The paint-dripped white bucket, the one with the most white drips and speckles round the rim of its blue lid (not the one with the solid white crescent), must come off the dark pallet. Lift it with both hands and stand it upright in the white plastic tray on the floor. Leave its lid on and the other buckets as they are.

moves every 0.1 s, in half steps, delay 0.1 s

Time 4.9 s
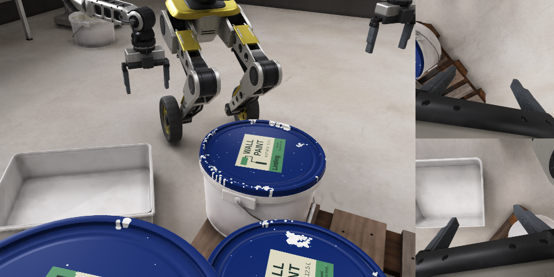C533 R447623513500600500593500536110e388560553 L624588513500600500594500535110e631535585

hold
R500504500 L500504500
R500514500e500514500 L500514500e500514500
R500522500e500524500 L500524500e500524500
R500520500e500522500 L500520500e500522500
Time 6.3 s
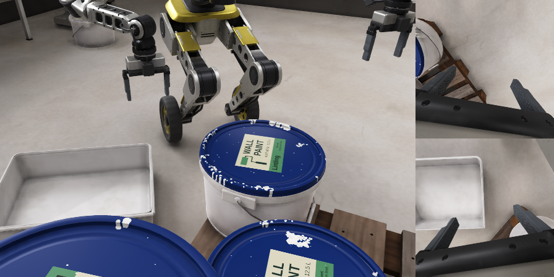C533 R447630512500600500594500535110e389566553 L621595511494600496591507541110e631541585

R499542488500504500494 L462544479485476522491
R499542488500504500500 L460546476484476523500
R498542487500504500494 L460544476484474523493
R498542487500504500500 L460542476484474523500
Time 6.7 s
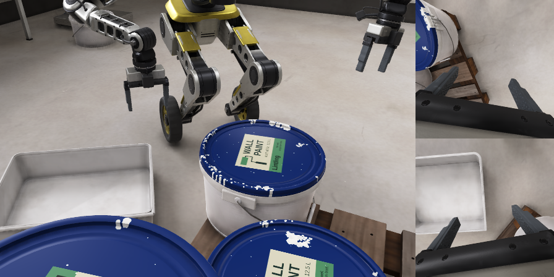C533 R447639509500600500595500532098e392571554 L613605506480596482579526555094e631547588

R499542488499504498495 L460544476484476523492
R499542488499504498500 L462544475484476523500
R498544487500504500495 L462542475484474523493
R500544486500504500500 L463542477482474524500
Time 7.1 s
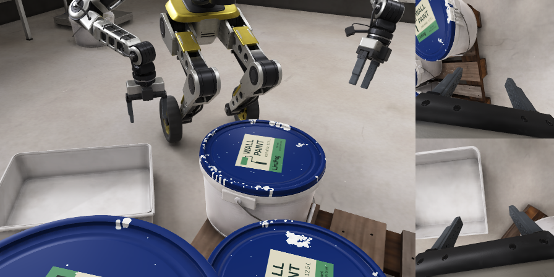C533 R447648506500600500596500529088e396577554 L604614501469589466561546565079e630553590

R498542487498504501495 L463542477482474524493
R499542488500504500500 L463542477484474523500
R499542488500504500495 L463542477484476523492
R498542487 L465542475484476523500
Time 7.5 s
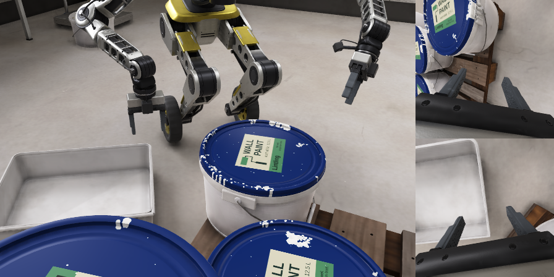C533 R447658503500600500597500526078e400582554 L596624496463578449538563568064e627561592

R498542487500504500495 L465542475484474523493
R498542487 L466542477484474523500
R498542487500504500495 L466542477484474523493
R499542488500504500500 L466542477484474523500
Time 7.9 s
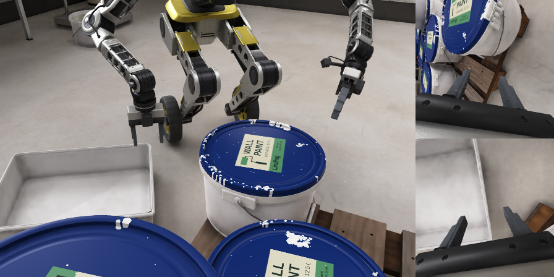C533 R446667501500600500597500523068e405587553 L588633490461564433513576564050e623570591

R498542487498504501495 L466540477484476523492
R498542487498504501500 L467540476484476523500
R499540488500504500495 L467540476485476522493
R499536488499504498500 L470536479487476520500
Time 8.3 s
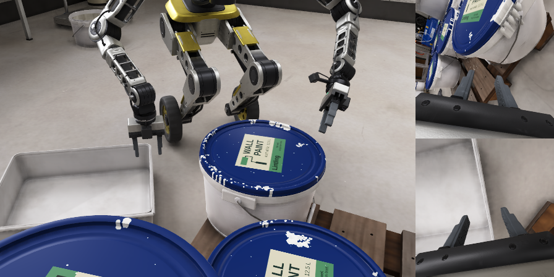C533 R446677498500600500598500520058e410591551 L581642485465548420488583555035e611585593

R499532491499504498491 L477530484488480518487
R498524494 L486524490491486511500
R501514494 L492516496494490506500
R499506498 L495506496
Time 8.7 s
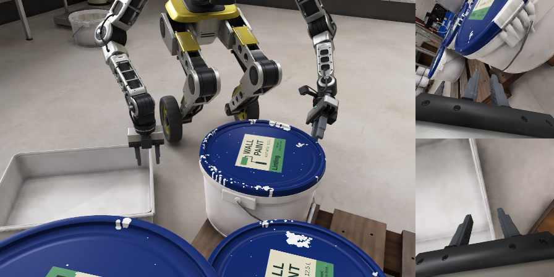C533 R446683496500600500598500518050e414593550 L576648482472538412472584546022e595598596

hold
L500500500500500500500
hold
R500502500 L500500500503498508500
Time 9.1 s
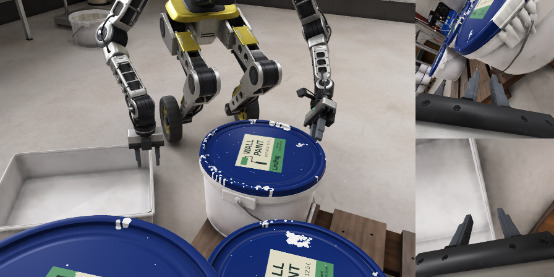C533 R446683496500600500598500518050e414593550 L576648482473537411471584545022e594598596

R500508500 L500500500512482540500
R500518500 L500500500524468576500
R501532502 L500500500530462593500
R501546502 L502500499531460594500
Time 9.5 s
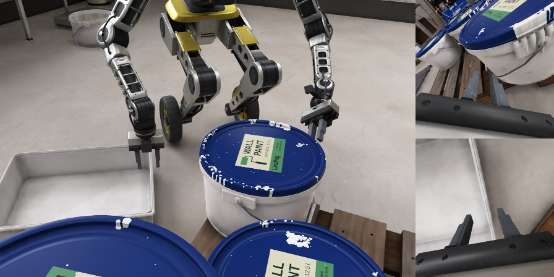C533 R446688496500600500598500518050e416595550 L576648482472537412428553545022e597597595

R501554502 L500498500530460596500
R501554502 L500498500530460596500
R501546502 L500500500531460594500
R500536500 L500500500531460594500
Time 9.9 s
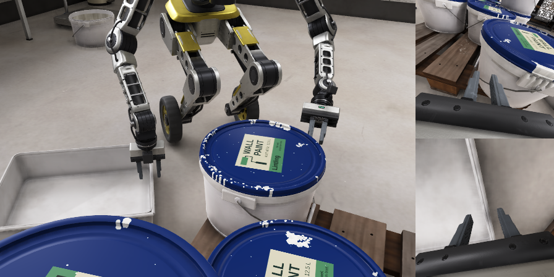C533 R446699496500600500598500518050e423598548 L576648481472538412404480522022e600595594

R500522500 L500500500528460594500
R500510500500500500487 L500500500528460594500
L500500500531460594500
R500500500500500500460 L502500499531460594500
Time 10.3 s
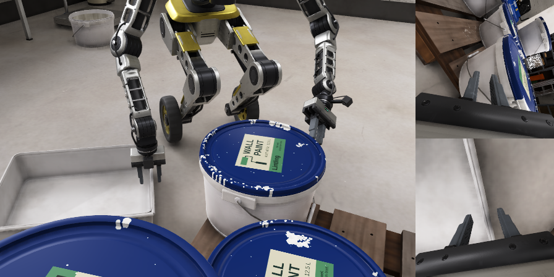C533 R446702496500600500598500518050e426599547 L576648482473537411441421485022e601594593

R500500500500500500460 L500500500530460596500
R501500502500500500460 L500502500528462589500
R507500500500500500460 L499510498520474559500
R518500498 L499524498509488528500
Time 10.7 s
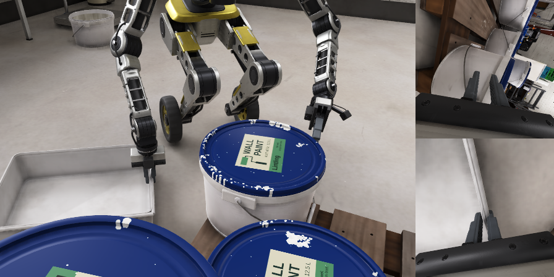C533 R446702497500600500598500518006e426599547 L576649481473538411504408460022e602593592

R533500495500502500500 L497544495506492520500
R555500492 L497562492508490523500
R562500492 L495562489509490525500
R565500493499500496500 L494552487507490522500
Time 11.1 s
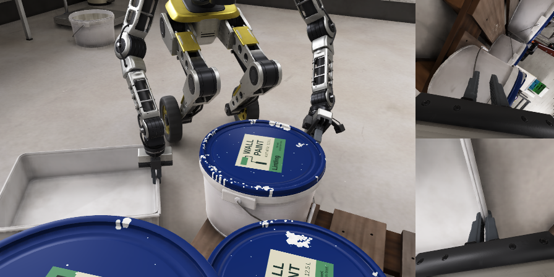C533 R454702495497600500599503517005e431601545 L575661480472537411523413456022e595596585

R568500494 L488536486504494514500
R569500493500500493500 L483520482
R577500493501504490500 L478510478501500502500
R571500499 L475506476
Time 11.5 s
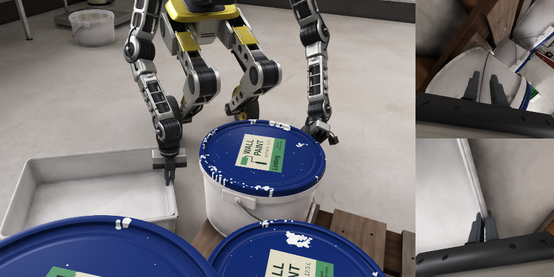C533 R466702493496600498598504518006e440602542 L572666476472537411530416455022e587597577

R558500505503506491500 L478504478
R543502510504506492540 L485502484499500498500
R527502516507506493540 L497494488497500495500
R511500509503504493531 L506484491492502491500
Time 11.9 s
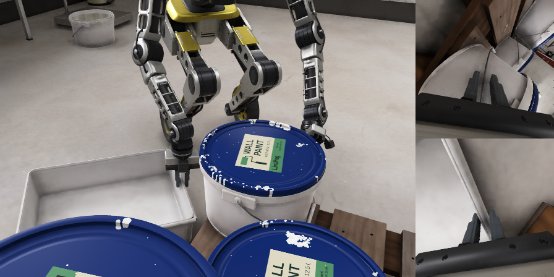C533 R475702493498600500599502516047e445603541 L569666472473537411528415456022e583596573

L516474492486506486500e517496503
R500496500 L518466491481510482496
R499476498502502499500 L518462491478512478500
R499452498 L512462492481514474493
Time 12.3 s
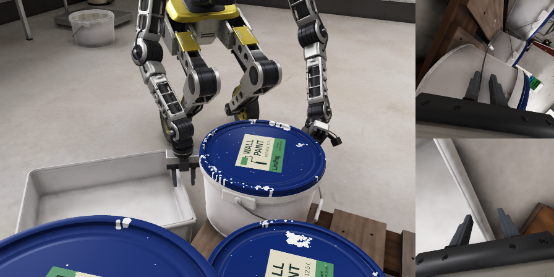C533 R475700493500600500599500515049e442603542 L572659470471529409514407466018e586596574

R499426498 L510464493485518474500
R497406499501500497500 L508466494487520473500
R492396496503502493500 L507466496488522474500
R489394491504506492503 L503466498490526478500
